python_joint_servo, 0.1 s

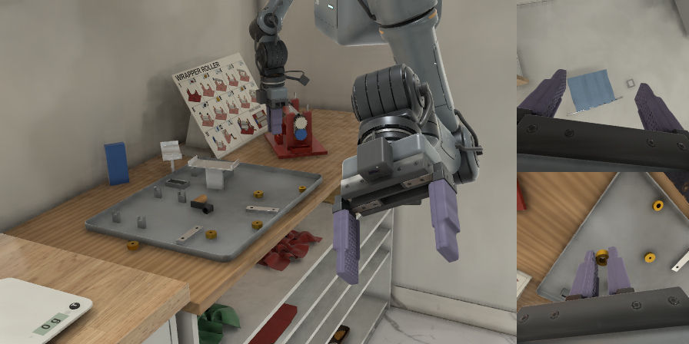R joints 55 102 -109 134 -42 -28 93, 147 -423 1004, 0 0 -100, -26 97 0, 17. L joints -20 0 66 134 -1 -70 -9, 161 702 1208, 19 82 -54, -77 47 44, 94. Torso joints 625. Base. Camera 331 1212 1499, -8 -93 -35, -99 10 -4
right.servo_j([0.952, 1.777, -1.897, 2.336, -0.732, -0.485, 1.626])
right.gripper.move(0.017)
left.servo_j([-0.346, -0.003, 1.158, 2.339, -0.012, -1.223, -0.163])
left.gripper.move(0.094)
torso.move(0.625)
base.move(0.000, 0.000, 0.000)

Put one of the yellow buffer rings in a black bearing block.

right.servo_j([0.967, 1.928, -1.925, 2.284, -0.681, -0.371, 1.486])
right.gripper.move(0.000)
left.servo_j([-0.349, -0.001, 1.156, 2.340, -0.009, -1.224, -0.163])
